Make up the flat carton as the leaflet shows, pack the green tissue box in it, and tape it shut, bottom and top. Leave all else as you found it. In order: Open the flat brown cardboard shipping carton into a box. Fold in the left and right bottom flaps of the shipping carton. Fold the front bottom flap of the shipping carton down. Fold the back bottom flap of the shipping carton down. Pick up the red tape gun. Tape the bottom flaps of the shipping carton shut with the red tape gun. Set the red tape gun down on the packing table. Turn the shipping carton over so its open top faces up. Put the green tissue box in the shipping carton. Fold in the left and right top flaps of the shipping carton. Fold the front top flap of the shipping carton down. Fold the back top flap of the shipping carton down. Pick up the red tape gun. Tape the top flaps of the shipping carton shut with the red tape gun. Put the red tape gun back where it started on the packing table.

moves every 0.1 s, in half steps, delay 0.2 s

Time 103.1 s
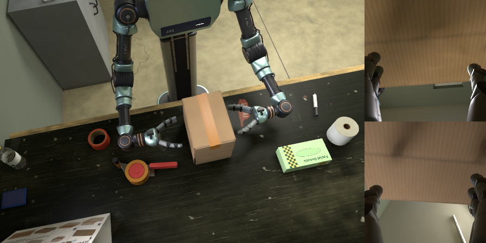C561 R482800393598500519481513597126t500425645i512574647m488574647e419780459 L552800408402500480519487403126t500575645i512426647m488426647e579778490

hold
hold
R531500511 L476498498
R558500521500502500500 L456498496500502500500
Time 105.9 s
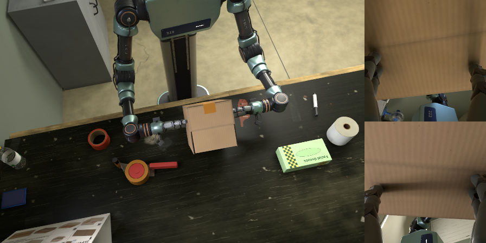C561 R491785398598500518493593537126t500425645i512575646m488575646e419783466 L544785409402500482505405470126t500576645i512426647m488426646e576781495

R505504507463500491500i500497502 L490506503463500493500
R505504507463500491500i500496502 L492506503463500493500
R505504507461500492500 L490504503463500493500t500495502m500503501
R505504507461500492500m500496501 L490504503465502493500
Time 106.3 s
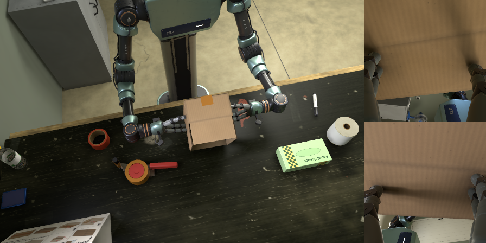C561 R491787399598500518498599510126t500425645i512575647m488575647e419783467 L544787409402500481500400497126t500576645i512426647m488425646e576781496

R505504507461500490500i500496501m500496501 L490504503462502495500
R505504507463500491500i500496501m500496501 L490504503462500495500
R505502507463500493500 L490504503465500493500t500495502
R505502507461500492500 L490504503465500493500
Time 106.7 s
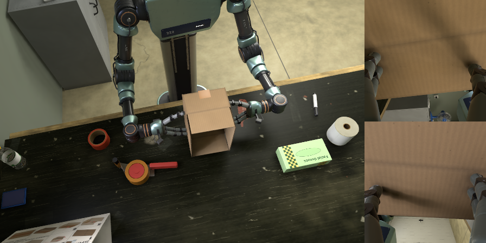C561 R491788399598500518503599483126t500425645i512575647m488574646e419783467 L543788410402500482496403523126t500575645i512426647m488425646e575781496

R505502507461500490500 L490504503465500493500
R505504507461500490500t500503502 L490504503464500495500
R505504507461500492500 L490504503462500495500m500504501
R505504507461500492500 L490504503465500493500t500495502m500504502
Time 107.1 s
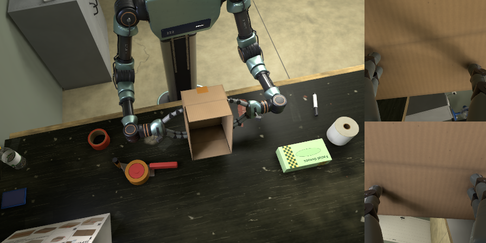C561 R490790400598500517508590458126t500424645i512574646m488574646e419783468 L543790410402500482491413548126t500575645i512426647m488425646e575782496

R505504507459498492500t500504501 L490504503465500493500
R505504507461498492500 L490506501465500493500m500504502
R507504507461500492500m500498501 L490508501464500495500
R507506507459500490500t500504502 L490510501464502495500
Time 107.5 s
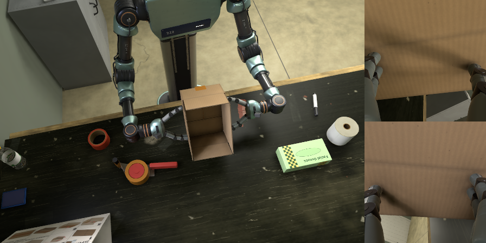C561 R490791400598500518512575435126t500424645i512574646m488573647e419783468 L543791411402500482487429569126t500575645i512426647m488425646e575782496

R505510507459500490500 L490512503465502493500m500505502
R505514507461500492500t500504502i500496502 L490516503465500493500
R505518507461500492500 L490520503464500495500t500495502
R507520507459500492500t500505502 L490520503466500495500
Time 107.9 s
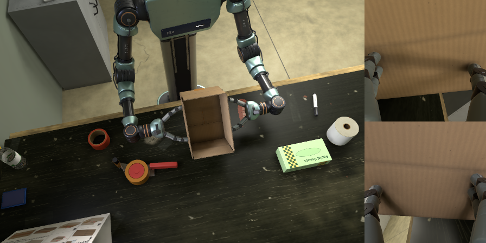C561 R490794401598500517515554417126t500424645i512574646m488574647e419784469 L542794411402500482484451586126t500575645i512426647m488425647e574782496

R507524507459500492500 L490522503466500495500i500504501
R505526507461500492500 L490528503466500495500
R506528505461500492500 L490530503468502495500i500504501
R508530505463500493500 L490530503470502493500
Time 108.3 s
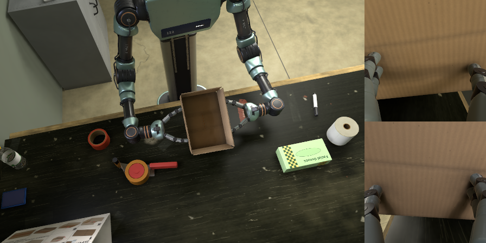C561 R489799402598500517517529406126t500424645i512574647m488573647e420784469 L542799411402500482483476595126t500575645i512426647m488426647e574782495

R508534505465500493500 L490532501472500495500
R506532505468500493500m500498501 L488530501476500496500m500506502
R506530505472500495500 L488528503480502496500
R508526505476500496500 L490526503482502496500i500503501
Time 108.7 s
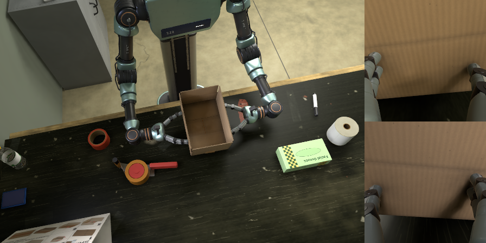C561 R489806402598500517517505402126t500424645i512574647m488574647e422784467 L542806412402500482482498598126t500575646i512427647m488425647e573781493

R510522505478500496500 L490524503484500499500
R510518505482500496500t500506501 L490518501488500499500
R508510505 L490510501
R508504503494500499500i500496501m500498501 L490502501500502500500t500496502i500502502
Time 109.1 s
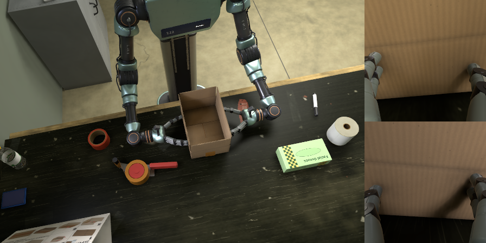C561 R489812402598500517517490402126t500424645i512574647m488574647e423784466 L542812412402500482482512598126t500574646i512427647m488426646e573780491

R508500503t500505502m500498501 Li500502501
Lt500497501i500502501
Li500502501
Rt500506503 Li500501501
